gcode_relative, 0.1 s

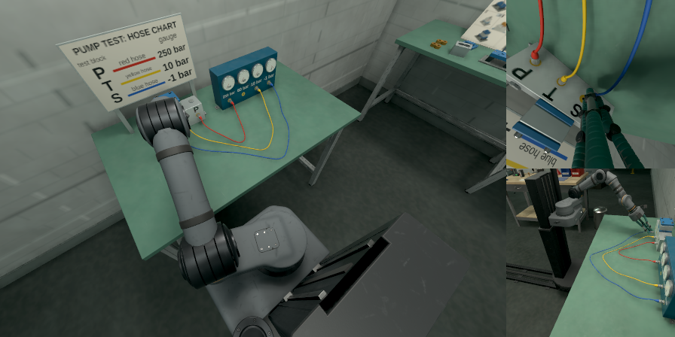R 731 10 857, 68 -9 -72, -72 9 -69, 15. Base. Camera -4 125 1518, 44 -34 -83, -61 -79 0

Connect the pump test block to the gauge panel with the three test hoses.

G91 G1 X3.3 Y0.2 Z-0.1 A0.0 B0.0 C0.0 S0.0
